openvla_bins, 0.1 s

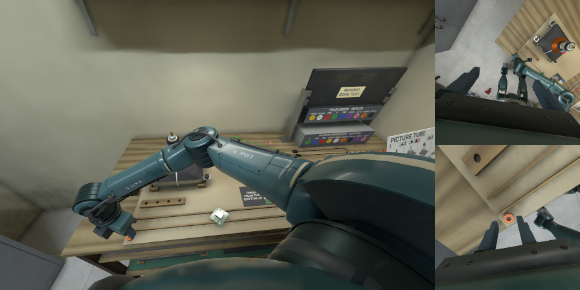R -305 292 485, 0 78 63, 96 19 -23, 38. L -416 -111 166, 0 78 63, 82 -36 44, 110. Base. Head -34 39. Camera 582, 0 -78 -62

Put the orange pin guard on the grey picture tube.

129 130 130 128 128 128 89 128 128 128 128 128 128 255 128 128 128 128 128
